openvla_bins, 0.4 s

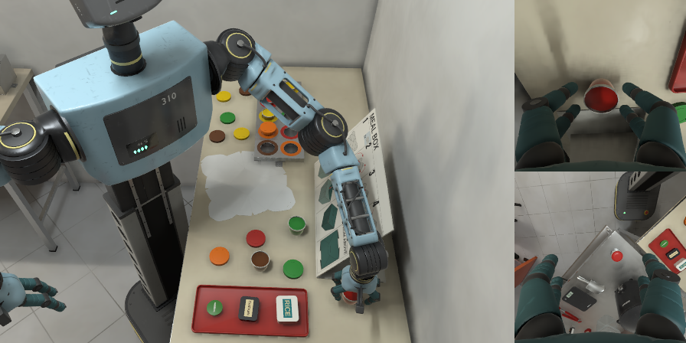R -416 262 774, 0 64 76, 77 -49 41, 112, tips 19 -66 131, 19 66 131, -19 66 131, -19 -66 131. L 252 317 1161, 3 57 82, -99 -11 11, 60, tips 19 38 131, 19 -38 131, -19 -38 131, -19 38 131. Base. Camera 1134, 0 -64 -76

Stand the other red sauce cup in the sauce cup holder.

128 128 128 128 128 128 255 128 128 128 128 128 128 128 128 128 128 128 128 127 130 130 128 128 128 137 128 128 128 128 128 128 128 128 128 128 128 128 128 128 128
